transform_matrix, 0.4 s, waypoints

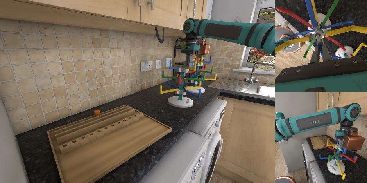R 737 20 256, 0 -1 -100, 99 -12 1, 11. Base. Camera 132 698 363, 85 -43 -31, -46 -89 -2
matrix: 0.124 0.992 0.005 0.737 0.992 -0.124 -0.012 0.020 -0.011 0.006 -1.000 0.256; gripper: 0.011
base: 0.000 0.000 0.000

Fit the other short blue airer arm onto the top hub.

matrix: 0.132 0.991 0.003 0.737 0.991 -0.132 -0.012 0.020 -0.012 0.005 -1.000 0.256; gripper: 0.022
